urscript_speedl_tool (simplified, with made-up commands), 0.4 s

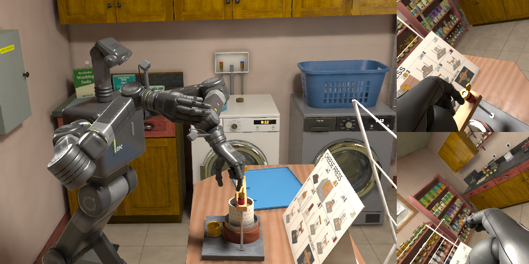R 1 350 1277, 97 16 16, 17 -4 -98, 96, tips 15 -12 123, 21 106 124, 4 106 125, -13 107 122, -28 104 102. L 78 634 1325, -4 100 -6, -82 0 58, 32, tips 15 -14 124, 15 -79 126, 7 -44 74, -10 -40 66, -21 -39 60. Base. Camera 874, -1 32 95, 100 3 0

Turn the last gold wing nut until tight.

right: speedl(in_tool([0.000, -0.001, 0.000, 0.00, 0.00, 0.00]), a=5)
right: rq_move(0)
right: set_thumb([0.000, 0.000, 0.000])
right: set_index([0.000, 0.000, 0.000])
right: set_middle([0.000, 0.000, 0.000])
right: set_ring([0.000, 0.000, 0.000])
right: set_little([0.000, 0.000, 0.000])
left: speedl(in_tool([-0.019, -0.037, 0.001, 0.00, 0.00, 0.00]), a=5)
left: rq_move(170)
left: set_thumb([0.000, 0.000, 0.000])
left: set_index([0.000, 0.000, 0.000])
left: set_middle([0.000, 0.000, 0.000])
left: set_ring([0.000, 0.000, 0.000])
left: set_little([0.000, 0.000, 0.000])
set_base([0.000, 0.000, 0.000])
